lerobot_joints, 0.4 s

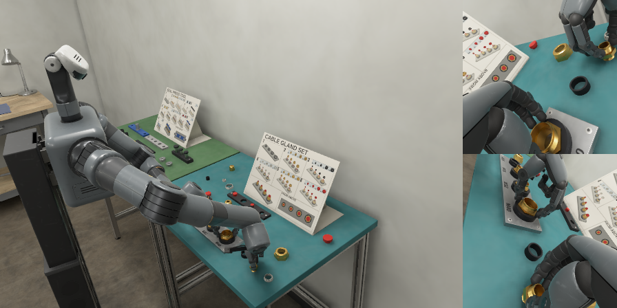R joints 47 82 -81 94 133 -32 -77, 480 -352 34, 0 0 -100, 43 90 0, 14, tips 17 30 124, 25 61 124, 6 60 125, -13 40 67. L joints 40 8 -80 85 2 -70 74, 464 -167 44, 4 1 -100, -94 33 -3, 45, tips 17 -16 124, 26 -78 125, 6 -78 125, -13 -42 61. Torso joints 802. Base. Camera 68 -1247 959, 34 82 -45, 90 -42 -9
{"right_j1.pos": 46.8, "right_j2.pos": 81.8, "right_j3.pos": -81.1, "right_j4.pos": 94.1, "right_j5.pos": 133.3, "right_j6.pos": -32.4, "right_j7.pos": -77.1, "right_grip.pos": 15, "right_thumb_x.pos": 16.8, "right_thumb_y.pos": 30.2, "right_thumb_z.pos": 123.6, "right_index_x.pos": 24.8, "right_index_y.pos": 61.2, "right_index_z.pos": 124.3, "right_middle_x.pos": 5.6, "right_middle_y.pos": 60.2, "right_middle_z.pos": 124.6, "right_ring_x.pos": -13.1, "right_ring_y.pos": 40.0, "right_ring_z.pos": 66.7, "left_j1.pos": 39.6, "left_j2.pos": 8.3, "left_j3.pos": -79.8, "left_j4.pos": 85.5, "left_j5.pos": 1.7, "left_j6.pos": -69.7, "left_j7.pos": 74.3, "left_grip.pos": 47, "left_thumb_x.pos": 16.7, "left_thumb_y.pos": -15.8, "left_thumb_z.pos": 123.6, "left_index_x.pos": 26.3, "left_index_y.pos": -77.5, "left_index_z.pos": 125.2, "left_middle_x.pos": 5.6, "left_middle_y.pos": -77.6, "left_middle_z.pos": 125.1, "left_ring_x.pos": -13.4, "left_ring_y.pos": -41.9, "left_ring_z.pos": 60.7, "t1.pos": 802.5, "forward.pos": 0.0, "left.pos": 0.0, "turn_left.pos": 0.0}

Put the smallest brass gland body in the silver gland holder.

{"right_j1.pos": 47.2, "right_j2.pos": 82.8, "right_j3.pos": -81.0, "right_j4.pos": 95.2, "right_j5.pos": 133.1, "right_j6.pos": -32.7, "right_j7.pos": -76.3, "right_grip.pos": 0, "right_thumb_x.pos": 17.7, "right_thumb_y.pos": 42.6, "right_thumb_z.pos": 121.1, "right_index_x.pos": 24.8, "right_index_y.pos": 55.5, "right_index_z.pos": 123.7, "right_middle_x.pos": 5.6, "right_middle_y.pos": 57.5, "right_middle_z.pos": 123.4, "right_ring_x.pos": -13.1, "right_ring_y.pos": 40.1, "right_ring_z.pos": 61.9, "left_j1.pos": 39.9, "left_j2.pos": 8.7, "left_j3.pos": -78.8, "left_j4.pos": 87.5, "left_j5.pos": 2.3, "left_j6.pos": -71.5, "left_j7.pos": 73.5, "left_grip.pos": 46, "left_thumb_x.pos": 17.0, "left_thumb_y.pos": -16.2, "left_thumb_z.pos": 123.6, "left_index_x.pos": 26.2, "left_index_y.pos": -76.7, "left_index_z.pos": 124.2, "left_middle_x.pos": 5.6, "left_middle_y.pos": -77.5, "left_middle_z.pos": 124.4, "left_ring_x.pos": -13.2, "left_ring_y.pos": -40.1, "left_ring_z.pos": 66.6, "t1.pos": 802.5, "forward.pos": 0.0, "left.pos": 0.0, "turn_left.pos": 0.0}
